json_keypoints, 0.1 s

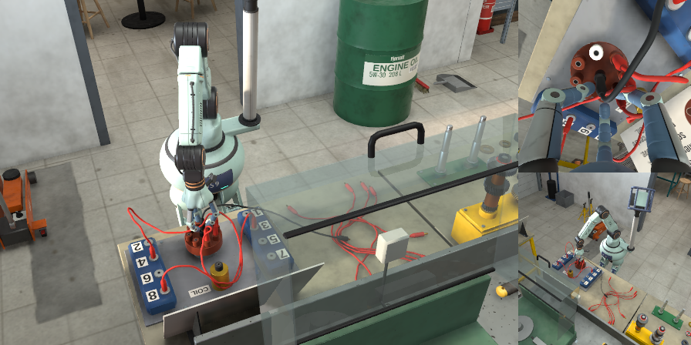R 387 -146 144, 3 2 -100, 99 15 3, 31, tips 0 -25 147, 14 16 146, -21 12 146. Base. Camera 1617 -422 1280, -74 29 -60, 38 92 -3
{"arm": {"points": [384.1, -148.5, 263.5, 362.3, -150.0, 142.8, 412.3, -142.5, 144.3], "thumb": [0.0, -24.5, 146.6], "index": [13.5, 15.8, 145.8], "middle": [-21.3, 12.4, 146.2]}, "base": [0.0, 0.0, 0.000]}

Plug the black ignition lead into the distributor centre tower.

{"arm": {"points": [380.4, -140.7, 260.6, 347.1, -147.1, 140.5, 414.1, -135.6, 140.6], "thumb": [0.0, -24.4, 146.6], "index": [46.7, 4.2, 148.5], "middle": [-21.0, 12.3, 146.1]}, "base": [0.0, 0.1, 0.000]}
